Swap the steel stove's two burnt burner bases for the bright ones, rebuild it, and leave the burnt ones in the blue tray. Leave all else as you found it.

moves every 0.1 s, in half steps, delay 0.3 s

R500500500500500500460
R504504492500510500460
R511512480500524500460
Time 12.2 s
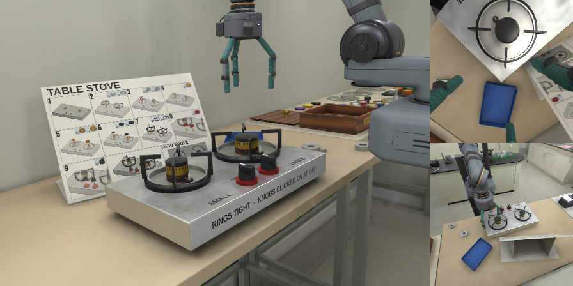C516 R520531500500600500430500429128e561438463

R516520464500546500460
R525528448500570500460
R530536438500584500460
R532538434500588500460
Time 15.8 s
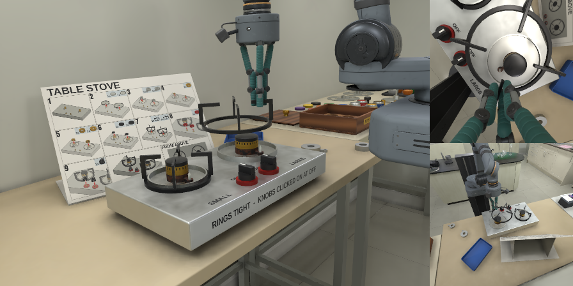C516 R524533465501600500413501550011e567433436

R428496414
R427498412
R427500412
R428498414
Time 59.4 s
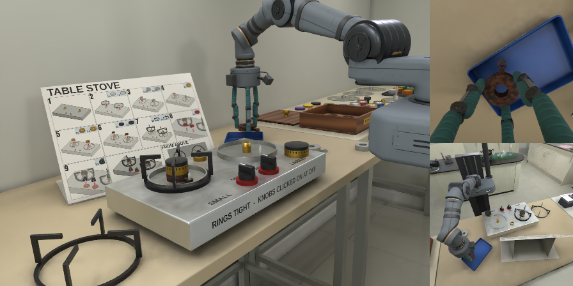C516 R526570557500600500506500400057e552480508

R499534498
R501544502
R501542502
R500532500
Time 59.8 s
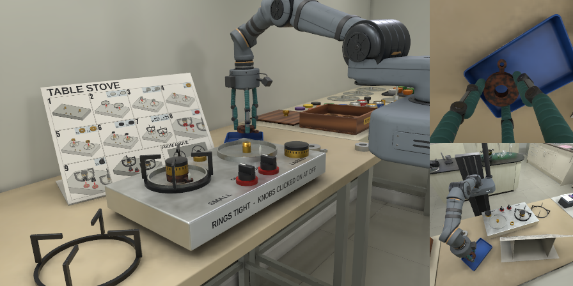C516 R525572556500600500506500400057e551480507

R499520498501500502513
R500510500
R500502500
hold
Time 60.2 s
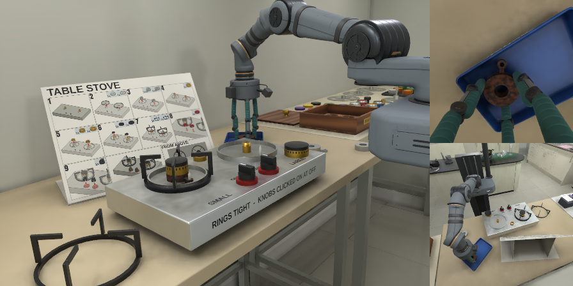C516 R525581556500600500506500400057e551485508

hold
hold
R500490500
R500478500
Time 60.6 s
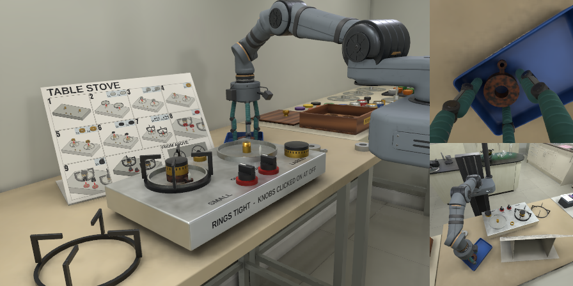C516 R525582556500600500506500400070e551485508

R500468500
R503464498499498498511
R519462489
R542466476500500500500e516442474
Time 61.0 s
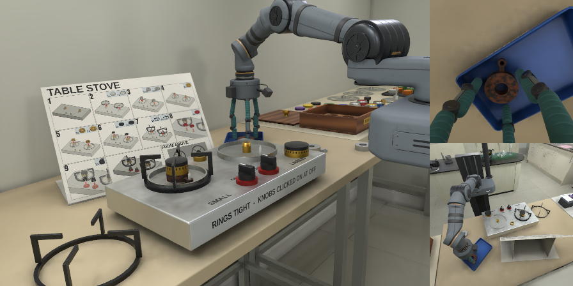C516 R525579556500600500506500400070e551484508

R567476460
R584490446500498500500
R595498444
R596502442499498498500
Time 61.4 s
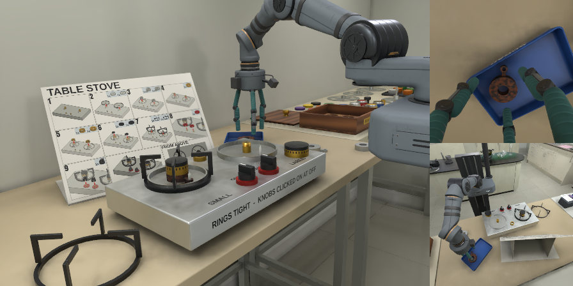C516 R531571553500600500507500400081e553475505

R595504444
R594508442498498497500
R590512444
R582514450497498500500
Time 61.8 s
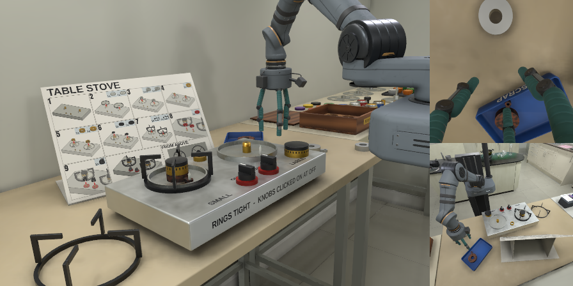C516 R550571541499600501508501400081e562460497

R563512461497498500500
R545508473
R522504487
hold
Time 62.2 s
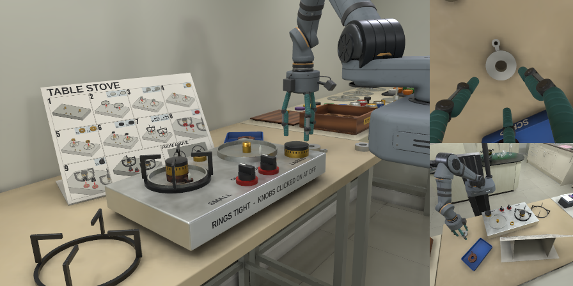C516 R569573530499600501510501400081e572453493

hold
hold
R502502496
R504506492500502500491
